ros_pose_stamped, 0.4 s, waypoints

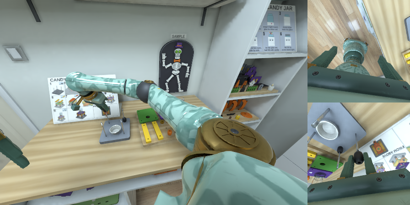R 635 -351 137, 9 -40 -91, 98 21 0, 26. L 412 18 285, 0 0 -100, 0 -100 0, 110. Base. Head -60 32. Camera 144 -77 479, 43 -73 -53, -86 -51 0
right_pose: {position: {x: 0.6353, y: -0.3513, z: 0.1375}, orientation: {x: 0.615, y: 0.761, z: -0.129, w: 0.163}}
right_gripper: {position: 0.0257}
left_pose: {position: {x: 0.4119, y: 0.0181, z: 0.2851}, orientation: {x: -1.000, y: 0.000, z: 0.000, w: 0.000}}
left_gripper: {position: 0.1100}
base: {forward: 0.0000, left: 0.0000, turn_left: 0.000}
head: {pan: -1.039, tilt: 0.555}

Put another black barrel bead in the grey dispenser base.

right_pose: {position: {x: 0.6350, y: -0.3521, z: 0.0887}, orientation: {x: 0.615, y: 0.761, z: -0.129, w: 0.163}}
right_gripper: {position: 0.0166}
left_pose: {position: {x: 0.4119, y: 0.0179, z: 0.2850}, orientation: {x: -1.000, y: 0.000, z: 0.000, w: 0.000}}
